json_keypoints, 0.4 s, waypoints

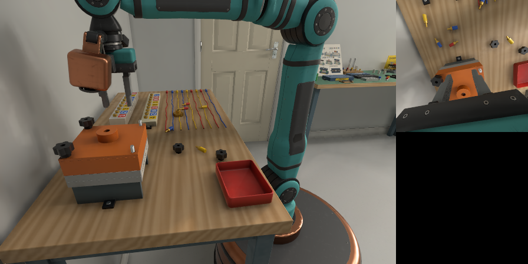R 548 259 180, 0 -1 -100, -96 -28 1, 46. Camera 273 731 349, 14 -88 -45, -99 -15 -1
{"arm": {"points": [548.2, 259.4, 300.3, 579.2, 267.8, 180.1, 516.1, 249.7, 180.4]}}

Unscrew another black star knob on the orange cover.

{"arm": {"points": [617.3, 295.8, 278.1, 649.7, 300.1, 158.0, 584.6, 291.5, 158.1]}}
